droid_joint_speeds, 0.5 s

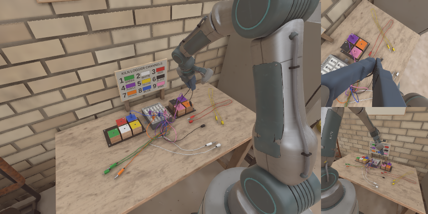R joints 11 22 105 -34 47 -91, 562 -202 298, 10 -43 -90, -97 -22 0, 1. Torso joints 283. Base. Camera 45 324 760, 66 -40 -64, -54 -84 -3

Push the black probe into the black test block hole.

[0.12, -0.06, 0.45, -0.41, -0.18, 0.66, 1.00, 0.000, 0.000, 0.000, 0.000]
